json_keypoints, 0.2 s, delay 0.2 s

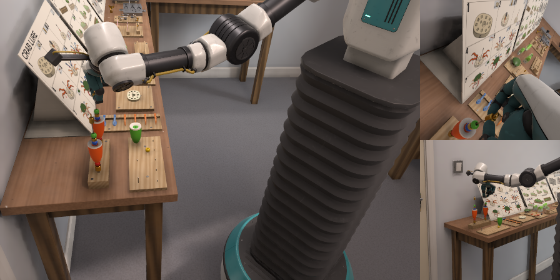R 560 -456 182, 0 0 -100, -35 -94 0, 0, tips 17 35 106, 19 56 108, 7 45 63, -10 43 56, -22 41 51. Base. Camera 949 247 691, -61 -49 -62, -68 72 10
{"arm": {"points": [559.6, -455.3, 301.7, 563.1, -446.1, 181.7, 555.9, -465.2, 181.8], "thumb": [17.4, 35.1, 105.7], "index": [18.6, 55.9, 107.8], "middle": [6.5, 45.1, 62.7], "ring": [-10.0, 43.3, 55.6], "little": [-21.7, 41.4, 50.7]}, "base": [0.0, 0.0, 0.000]}

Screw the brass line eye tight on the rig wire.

{"arm": {"points": [560.0, -456.9, 302.0, 561.5, -445.6, 182.1, 558.7, -467.4, 182.0], "thumb": [17.4, 32.9, 105.8], "index": [18.6, 57.9, 107.8], "middle": [6.5, 44.3, 63.2], "ring": [-10.4, 42.7, 55.6], "little": [-21.3, 41.4, 50.7]}, "base": [0.2, 0.1, 0.000]}
